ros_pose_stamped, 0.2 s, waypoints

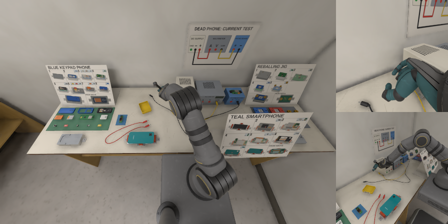R 650 205 130, 50 55 -67, 71 -70 -4, 15, tips 14 20 90, 14 59 91, 5 37 63. Base. Camera 12 159 737, 57 0 -82, 0 -100 0
pose: {position: {x: 0.6504, y: 0.2046, z: 0.1302}, orientation: {x: -0.846, y: -0.344, z: -0.368, w: 0.173}}
gripper: {position: 0.0154}
thumb: {thumb_x: 0.0135, thumb_y: 0.0198, thumb_z: 0.0901}
index: {index_x: 0.0140, index_y: 0.0587, index_z: 0.0912}
middle: {middle_x: 0.0054, middle_y: 0.0369, middle_z: 0.0625}
base: {forward: 0.0000, left: 0.0000, turn_left: 0.000}

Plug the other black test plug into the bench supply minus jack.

pose: {position: {x: 0.6593, y: 0.2461, z: 0.0720}, orientation: {x: -0.820, y: -0.384, z: -0.384, w: 0.183}}
gripper: {position: 0.0153}
index: {index_x: 0.0137, index_y: 0.0587, index_z: 0.0911}
middle: {middle_x: 0.0054, middle_y: 0.0369, middle_z: 0.0626}
base: {forward: 0.0000, left: -0.0002, turn_left: 0.000}
